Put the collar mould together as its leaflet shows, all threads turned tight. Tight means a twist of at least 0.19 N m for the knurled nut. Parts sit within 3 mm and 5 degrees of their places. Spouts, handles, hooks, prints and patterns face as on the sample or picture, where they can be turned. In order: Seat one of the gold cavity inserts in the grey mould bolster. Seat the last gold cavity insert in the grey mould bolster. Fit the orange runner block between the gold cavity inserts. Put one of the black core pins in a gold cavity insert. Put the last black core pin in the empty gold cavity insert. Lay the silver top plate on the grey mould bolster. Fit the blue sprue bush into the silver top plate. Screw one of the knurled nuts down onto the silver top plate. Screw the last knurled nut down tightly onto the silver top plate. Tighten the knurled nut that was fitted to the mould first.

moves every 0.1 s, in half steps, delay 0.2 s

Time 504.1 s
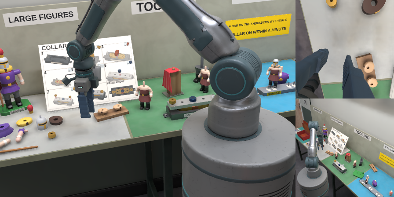C526 R437650532500600500514500599040e496517501

hold
hold
hold
R491498495500496500500
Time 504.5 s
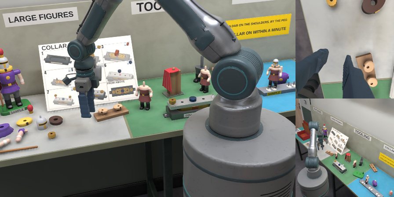C526 R437650532500600500514500599040e496517501

R474500489500492500500
R447502481500486500500
R427504474500480500500
R403504466500472502500
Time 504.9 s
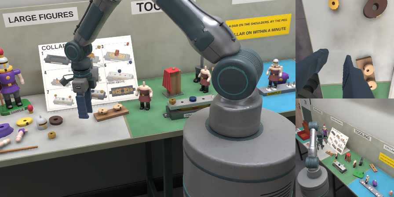C526 R434651531500600500510500599040e494518501

R390506463500468502500
R394506465500470502500
R412506468500476502500
R438502479500482502500
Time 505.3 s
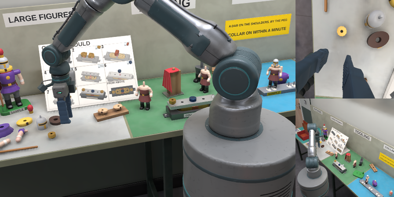C526 R414652524501600500491500600041e485527498

R460498486502488502500
R481498492
hold
hold
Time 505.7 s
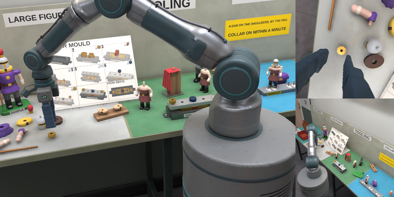C526 R401653520500600500479500598040e477536495

R504496501
hold
R502502500
R500510502
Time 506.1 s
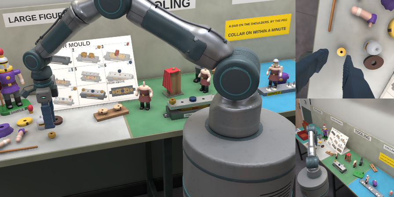C526 R401653520500600501479499598040e477536495

R497526504
R495540503498500500500
R497548504
R498544502
